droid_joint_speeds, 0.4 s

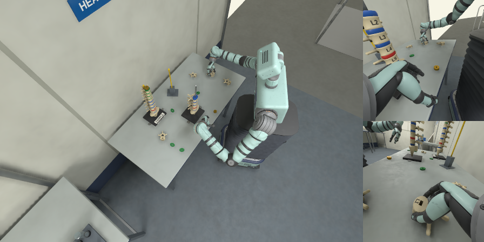R joints 23 46 12 62 131 -122 -9, 421 -423 717, -41 40 -82, 70 72 0, 24, tips 12 13 104, 13 63 105, 6 37 58. L joints 31 39 -20 108 120 -100 19, 387 116 794, -52 -25 -82, -42 91 -1, 41, tips 13 -3 104, 13 -76 106, 5 -36 62. Torso joints 178. Base. Camera 426 785 2056, 12 -45 -89, -98 -19 -4

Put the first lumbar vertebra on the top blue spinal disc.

[-0.03, 0.04, -0.01, 0.10, 0.06, 0.00, 0.08, 0.88, 0.000, 0.000, 0.000, 0.000, -0.002, 0.000, 0.000, 0.000, -0.004, 0.00, 0.00, 0.00, 0.00, 0.00, 0.00, 0.00, 0.50, 0.000, 0.000, 0.000, 0.000, 0.000, 0.000, 0.000, 0.000, 0.000, 0.000, 0.000, 0.000, 0.000]
